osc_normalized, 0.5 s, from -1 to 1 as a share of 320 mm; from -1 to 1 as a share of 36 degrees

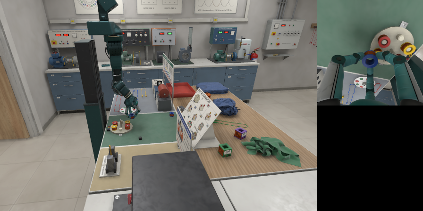R 171 -144 107, -1 9 -100, -97 22 3, 33, tips 0 -25 152, 21 12 152, -22 13 152. Base. Camera 238 -1368 752, 10 90 -42, 99 -11 -1

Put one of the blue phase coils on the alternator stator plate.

[-0.125, -0.111, -0.046, -0.073, 0.030, -0.549, 0.75, 0.000, 0.000, 0.000, 0.000, -0.003, 0.000, 0.000, 0.000, 0.000, 0.000, 0.000, 0.000]
